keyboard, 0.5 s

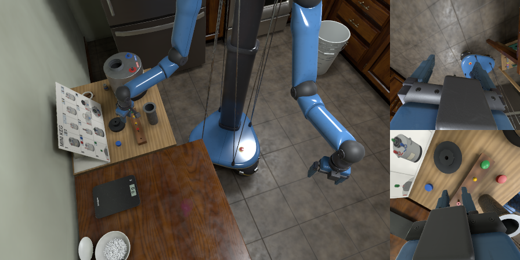R -406 1127 785, -21 97 8, 46 3 89, 33. L 493 977 376, 0 100 0, -95 0 30, 94. Base. Camera 1250, -2 85 53, 100 3 0

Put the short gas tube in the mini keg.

R> d50 f36 s28 i1 e10 l2
